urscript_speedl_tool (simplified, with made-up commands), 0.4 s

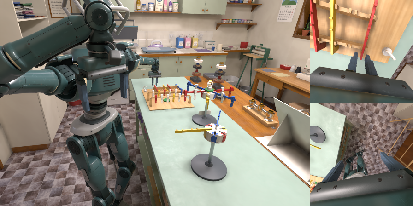R -128 221 472, -1 100 0, -69 0 -72, 110. L 13 605 1650, 0 100 0, -98 0 -21, 22. Base. Camera 1511, 1 44 90, 100 -3 0

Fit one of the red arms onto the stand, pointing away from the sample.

right: speedl(in_tool([0.000, 0.000, 0.000, 0.00, 0.00, 0.00]), a=5)
right: rq_move(0)
left: speedl(in_tool([0.000, 0.000, 0.004, 0.00, 0.00, 0.00]), a=5)
left: rq_move(255)
set_base([0.000, 0.000, 0.000])
